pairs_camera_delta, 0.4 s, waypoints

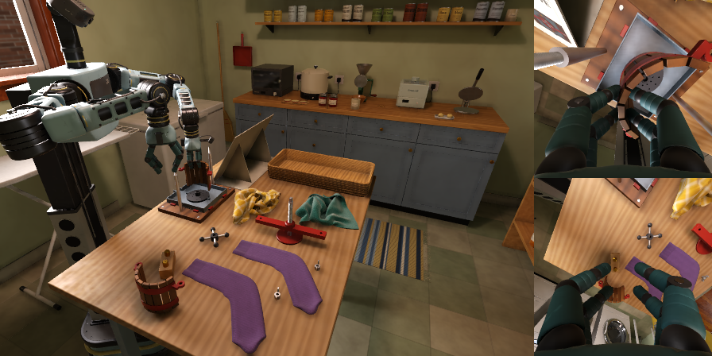R -308 -36 920, 1 88 47, 98 -10 17, 30, tips 19 -23 131, 19 23 131, -19 22 131, -19 -23 131. L -318 -59 1329, 0 88 47, 12 47 -88, 2, tips 19 9 130, 19 -8 131, -19 -8 131, -19 11 130. Base. Camera 725, 0 -88 -47

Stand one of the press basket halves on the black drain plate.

R: position x=+0 y=+0 z=+1 rotation rx=-0.1 ry=+0.0 rz=+0.0 grip=-1 thumb thumb_x=+0 thumb_y=+0 thumb_z=+0 index index_x=+0 index_y=+0 index_z=+0 middle middle_x=+0 middle_y=+0 middle_z=+0 ring ring_x=+0 ring_y=-1 ring_z=+0 | L: position x=+2 y=+11 z=+8 rotation rx=+0.1 ry=+0.0 rz=-0.1 grip=-2 thumb thumb_x=+1 thumb_y=-33 thumb_z=-24 index index_x=-1 index_y=+47 index_z=-50 middle middle_x=-1 middle_y=+46 middle_z=-51 ring ring_x=-1 ring_y=-47 ring_z=-47 | base forward=+0 left=+0 turn_left=+0.0
